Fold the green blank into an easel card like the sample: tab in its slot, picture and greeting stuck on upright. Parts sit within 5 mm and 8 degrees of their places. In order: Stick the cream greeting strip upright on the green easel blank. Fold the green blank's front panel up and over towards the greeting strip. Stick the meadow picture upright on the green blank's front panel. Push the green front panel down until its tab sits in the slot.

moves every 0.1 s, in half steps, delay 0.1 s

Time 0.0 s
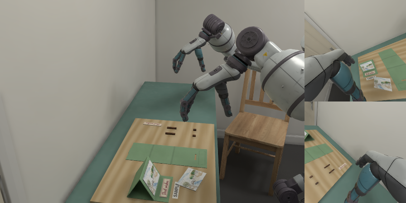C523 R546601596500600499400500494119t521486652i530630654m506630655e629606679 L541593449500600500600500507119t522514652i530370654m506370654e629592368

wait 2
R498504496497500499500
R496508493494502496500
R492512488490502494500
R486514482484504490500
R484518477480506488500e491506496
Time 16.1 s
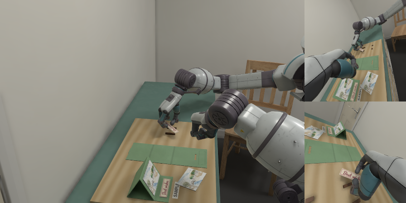C523 R518661549497600498418496443009t524536633i527577635m509555581e605644652 L538627452495599514533515407000t544404617i540364650m507450580e635618364

R567500407500546500500 L493588504506564499500
R568498409500546500500 L496596505506552499500
R567500407500546500500 L496596502504532498500
R565500408502546499500e440518391 L498586501499514498500e495530512
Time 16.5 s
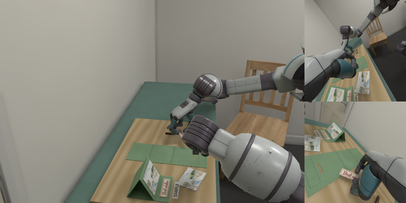C523 R531661530496600498404496472009t524536633i527577635m509555581e597649639 L537644453501598521491521403000t544404617i540364650m507450580e626627371

R567500407502546499500e437506382 L500568500
R566502410502544499500e435472390 L500546500
R561516417501540497500e438446404 L503526501
R550528434504534498500e447436426
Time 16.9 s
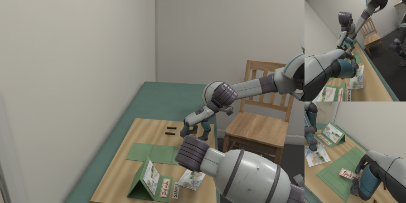C523 R544661512495600498400496503009t524536633i527577635m509555581e586650618 L537658453504598521485521403000t544404617i540364650m507450580e626632373

R528542463504520498500e468450463
R509542487e486466494 L498498501
R500530500e497484508
R499510503499500498500
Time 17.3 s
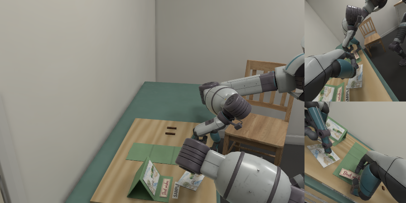C523 R551668503496600501402495519009t524536633i527577635m509555581e578640610 L537659453503598520485521403000t544404617i540364650m507450580e626632373

hold
hold
hold
hold
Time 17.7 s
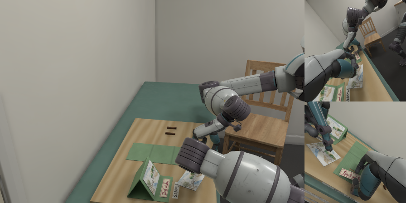C523 R551669503496600501402496519009t524536633i527577635m509555581e578640610 L537659453503598520485521403000t544404617i540364650m507450580e626632373

R498506501500506500500e497494499 L507512530
R495512503500510500500e495488498 L511524562
R495514503500510500500e495484498 L516536588
R495512503499506498500e495482503 L516538593501500502500
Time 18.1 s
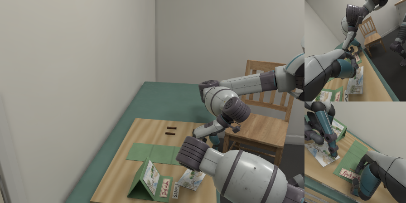C523 R550671503496600501403496523009t524536633i527577635m509555581e578638610 L539662460503598520485520403000t544404617i540364650m507450580e625633374

R498510501e495480503 L514542576
R500510500e496482505 L510544551
R500508500e498488505 L506538524
L503528510
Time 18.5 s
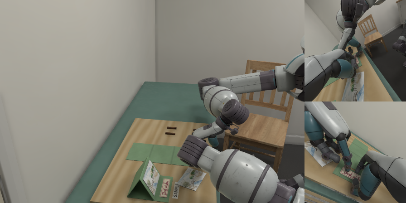C523 R550673504497600501403497525009t524536633i527577635m509555581e577635610 L541670474503598520485520403000t544404617i540364650m507450580e623638377

L500524500
L498522496
L499526494
L499530494
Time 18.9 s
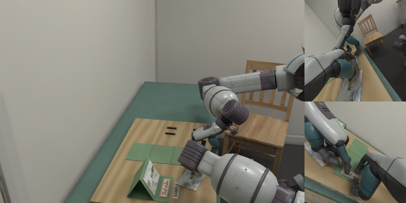C523 R550673504497600500403497525009t524536633i527577635m509555581e577634611 L541674474503598522485522404000t544404617i541361648m507450580e623641378

L500526496
R500500500i500497499 Li499506503
Rt500501500i500499500 Li499507503
Rt500499500i500501500 L501518502i499508504
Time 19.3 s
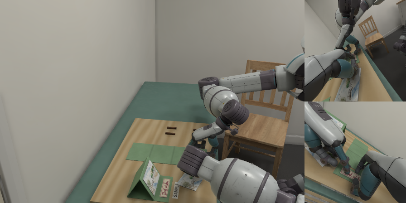C523 R550673504497600500403497525009t524536633i526577636m509555581e577634611 L541675473504597524485525404000t544404617i541356646m507450580e624642378

Li499509504
Rt500498500i500501500 Li499510504
Rt500498500i500501500 Li499511505
Rt500496500i500504500m500500501 Li499512505
Rt500496500i499506499m500499506 Li499513505
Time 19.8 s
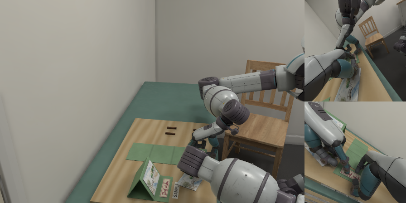C523 R550673504497600500403497525011t524535633i526578636m509555581e577634611 L541675474504597525485525404000t544404617i541357647m507450580e624643378

Rt500498500m500500507 Li499514505
Rm500500507 Li499515506
Rt500501500i500501500m500500506 Li499516506
Li499517506
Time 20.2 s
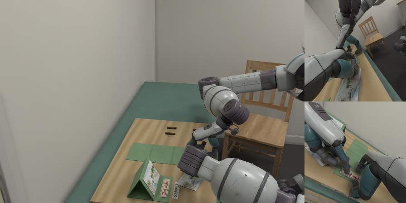C523 R550673504497600500403497525017t524532633i526584635m509555588e577634611 L541675474504597525485525404000t544404617i541359647m507450580e624643378

Li498518506
Rm500500501 Li498519506
Li498520506
Li498520506
Li498520506
Li498521506
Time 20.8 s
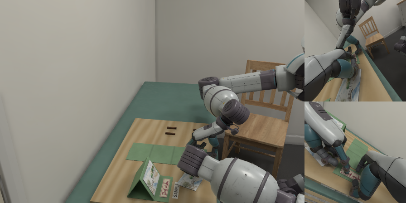C523 R550673504497600500403497525016t524532633i526584635m509554593e577634611 L541675474504597525485526404000t544404617i540361648m507450580e624643378

R496504497 Li498521507
Li498522507
hold
Li498522507
Li498523507
hold
R497496499e496484500
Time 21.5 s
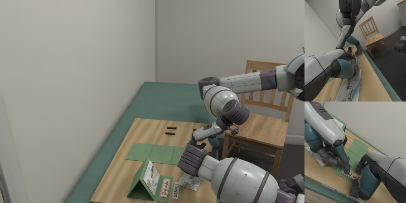C523 R550673504497600500403497525016t524532633i526584635m509554593e577634610 L541675474504597526485526405000t544404617i541362649m507450580e624643378

R496484500e491460505
R496472502e488438506 Li497523506
R499464507e491440509
R503464519502490499500e502454526 L499518498
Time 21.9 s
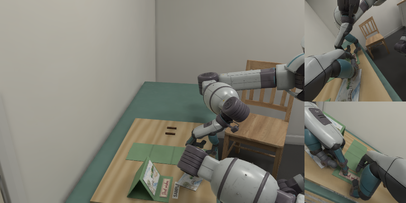C523 R550669504497600500403497525016t524532633i526584635m509554593e575628611 L541675474504597526485526405000t544404617i540362649m507450580e624643378

R503462532505472497500e515460555 L500508500i497524506
R505470540506452495500e528464582 L498496501
R505480540508438494500e537468595 L498486501
R507492539509432495500e545476596 L495470496490496503500
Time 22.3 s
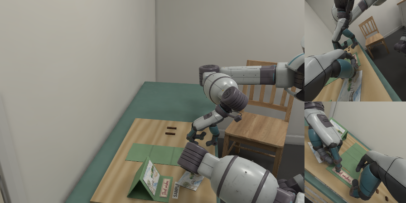C523 R551662510498600503400498502016t524532633i526584635m509554593e577619620 L541673475504597524485524404000t544404617i539372652m507450580e624642378

R507496537510430497500e547482588 L488446486489490501500i499511502
R509498536511428499500e550484585 L475422477487474502500i501499500
R509498536511428499500e549486578 L455412474480452501500i502484496
R510498537509428500500e551486573 L443414471477436498500i502481495
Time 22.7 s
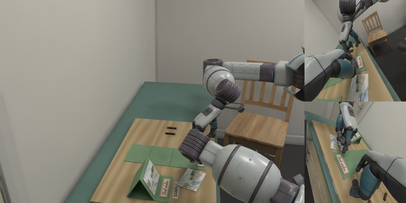C523 R553661518496599510411501455016t524532633i526584635m509554593e586614637 L537661472501598518497518402000t544404617i538382655m507450580e623636376

R510498537507428501500e552488570 L438420471478432496500
R507498535508432503500e546488560 L444432475483440497500i501493498
R507500532506438504500e541490549 L458450479486452498500
R506500526506450504500 L473466487490470498500
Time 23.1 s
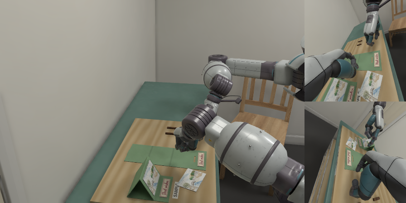C523 R554661525488598514441504419016t524532633i526584635m509554593e595612651 L526647466499600503539503408000t544404617i540365650m507450580e621623374

R506500520504462503500 L487486493
R504500512503476501500
hold
R500502500
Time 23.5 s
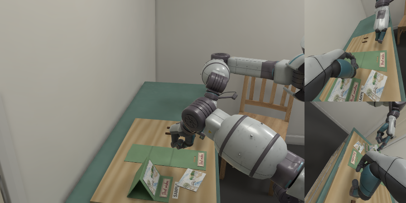C523 R555660528483598513462505408016t524532633i526584635m509554593e600610656 L524644464500600500547500412000t544404617i540364650m507450580e620619375

R500502500499500498500
hold
R498500501
L500500500500498500500
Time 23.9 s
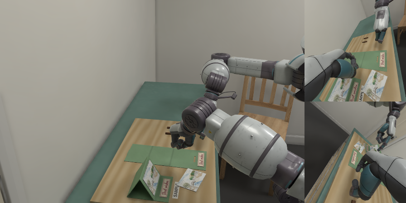C523 R555661529483598512462505408016t524532633i526584635m509554593e601611657 L524644464500600500547500412000t544404617i540364650m507450580e620620375

hold
hold
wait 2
R503500501
hold
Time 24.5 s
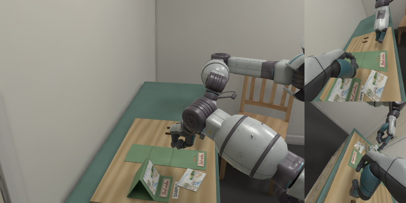C523 R555660528483598512462505408016t524532633i526584635m509554593e600611656 L524644464500600500548500412000t544404617i540364650m507450580e620619375

hold
hold
Rt505502502i499504503m500500502
Rt531517503i499522510m499499518
Rt553540494i501561504m497536555
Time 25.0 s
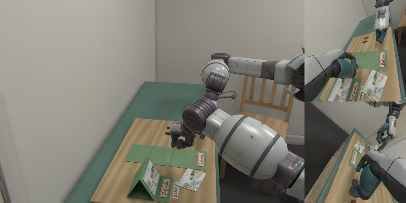C523 R555660529483598512462505408016t528534634i525588637m509554595e601611657 L524644464500600500548500412000t544404617i540364650m507450580e620619375

Rt553560476i509572490m497600552
Rt526568462i512562475m499623513
Rt494558463i510527484m501588480
Rt488533476i505510491m501536479
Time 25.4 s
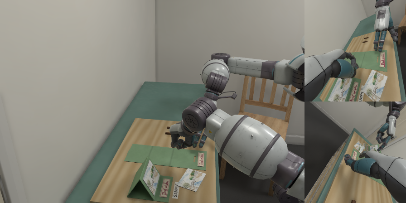C523 R555660529483598512462505408043t589604607i534670627m506665646e601611657 L524644464500600500548500412000t544404617i540364650m507450580e620619375

Rt494512489i502501499m500507494
Rt499495507i502493507m500469518
Rt492485518i503481517m500402515
Rt479478523i503475519m501376466
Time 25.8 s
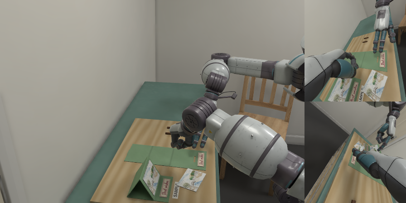C523 R555660529483598512462505408021t578622597i538668628m506660648e601611657 L524644464500600500548500412000t544404617i540364650m507450580e620619375

Rt471479516i501474517m502412432
Rt476486508m501469442
Rt486494503i500490505
Rt496497501m500500492
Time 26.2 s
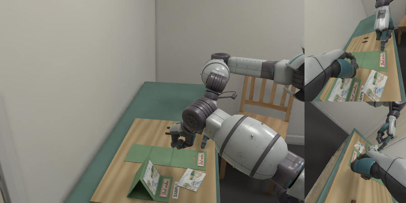C523 R555660529483598512462505408000t546599617i540639649m508549588e601611657 L524644464500600500548500412000t544404617i540364650m507450580e620619375

Rt500497501m500501494
Rt501497499i500499500m500501495 Lt501502502i499500500
Rt500499499 Lt499519518i494501501m500499502
Lt492553537i490504503m501498506
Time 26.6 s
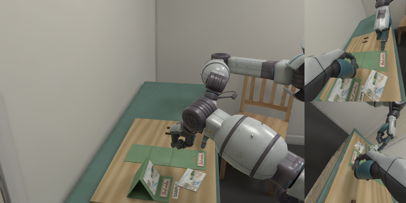C523 R555660529483598512462505408000t545596617i540636650m508550581e601611657 L524644464500600500548500412000t544406619i540364650m507450580e620620375

Lt484583534i487507503m501498509
Lt483585515i491506502
Lt486553500i492503501m500497506
Lt491529494m500497504
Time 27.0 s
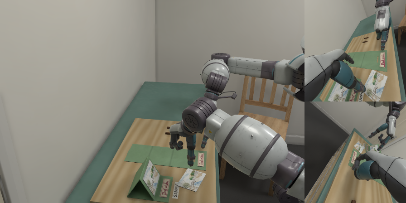C523 R555660529483598512462505408000t545596617i540636649m508550580e601611657 L524644464500600500548500412066t528496656i526370653m508448589e620620375

hold
Lt498506498
R497506495 L489500510500496500500t499494501i499503501
R495520485501500502500 L470498524499486498500t500489501i499506501
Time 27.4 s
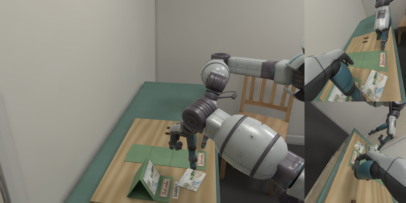C523 R555660529483598512462505408000t545596617i540636649m508550580e601611657 L524644464500600500548500412084t521513652i522372653m508445592e620620375

R494528479 L446498543497476499500t500488501i500508501
R494528483 L427498555497466499500t500489500i500509500e442482550
R495520491 L418498564497460499500t500490500i500509500e436478560
R499516498 L415494566497458499500t500489500i500510500e433478568
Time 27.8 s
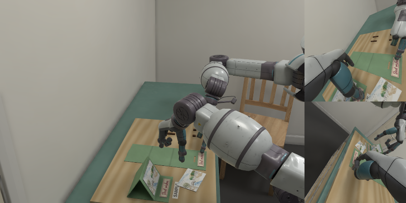C523 R554665525483598513462505408000t545596617i540636649m508550580e598613654 L512643473502600499563498422063t521498653i521383655m508445593e612618381

R502516504 L416494568497458499500t500491498i500510500e431480576
R502520508 L415496566497458499500t501490492i500510496e433480579
R503524510 L413498567497458499500t502489484i501510490e435478585
R502530513 L413498567496460500500t502491483i502509486
